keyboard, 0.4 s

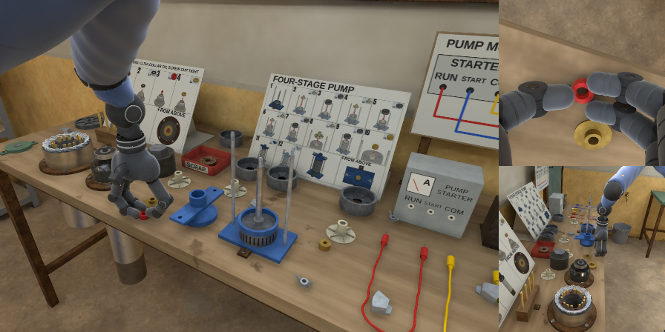R -250 473 621, 0 100 -1, -96 1 29, 10, tips 0 -19 159, 15 14 160, -15 15 161. Camera 486, 1 48 88, 100 -2 0

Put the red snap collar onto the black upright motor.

> a1 r54 w1 x10
